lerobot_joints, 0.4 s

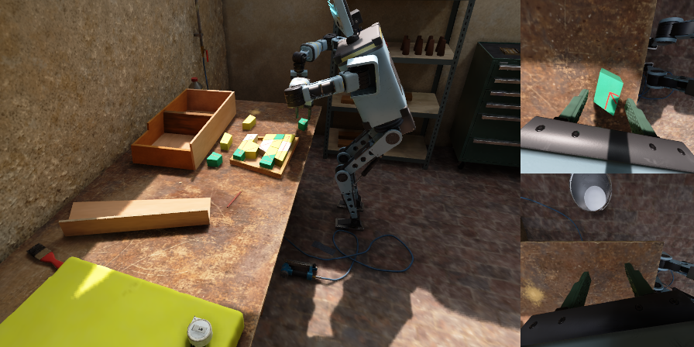R joints 114 56 -96 117 -96 82 139, 450 -262 131, 0 0 -100, -98 -21 0, 61. L joints 105 25 -100 119 72 -83 -5, 367 61 71, 0 0 -100, -98 19 0, 66. Torso joints 390. Base. Camera 103 2030 1007, 22 -80 -56, -97 -25 -3
{"right_j1.pos": 114.2, "right_j2.pos": 56.4, "right_j3.pos": -96.3, "right_j4.pos": 116.6, "right_j5.pos": -96.4, "right_j6.pos": 82.4, "right_j7.pos": 138.5, "right_grip.pos": 56, "left_j1.pos": 105.5, "left_j2.pos": 25.0, "left_j3.pos": -99.6, "left_j4.pos": 119.3, "left_j5.pos": 72.5, "left_j6.pos": -83.0, "left_j7.pos": -4.7, "left_grip.pos": 60, "t1.pos": 389.6, "forward.pos": 0.0, "left.pos": 0.0, "turn_left.pos": 0.0}

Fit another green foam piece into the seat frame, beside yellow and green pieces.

{"right_j1.pos": 114.2, "right_j2.pos": 56.4, "right_j3.pos": -96.3, "right_j4.pos": 116.6, "right_j5.pos": -96.4, "right_j6.pos": 82.4, "right_j7.pos": 138.5, "right_grip.pos": 56, "left_j1.pos": 103.4, "left_j2.pos": 24.9, "left_j3.pos": -101.0, "left_j4.pos": 117.9, "left_j5.pos": 69.7, "left_j6.pos": -81.4, "left_j7.pos": -5.2, "left_grip.pos": 60, "t1.pos": 389.6, "forward.pos": 0.1, "left.pos": -0.1, "turn_left.pos": 0.0}
